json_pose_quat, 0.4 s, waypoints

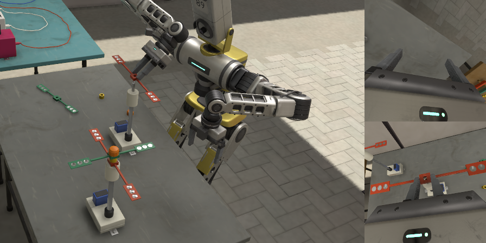R 433 -26 338, 69 -18 -70, -25 -97 0, 28. L 400 300 182, 0 0 -100, 0 100 0, 110. Base. Camera 1427 948 1177, -65 -48 -59, -67 72 15
{"right": {"position": [0.433, -0.026, 0.338], "rotation": [0.049, 0.914, -0.117, 0.386], "gripper": 0.028}, "left": {"position": [0.400, 0.300, 0.182], "rotation": [0.001, 0.000, 1.000, 0.000], "gripper": 0.110}, "base": [0.000, 0.000, 0.000]}

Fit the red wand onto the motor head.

{"right": {"position": [0.435, -0.027, 0.328], "gripper": 0.023}}
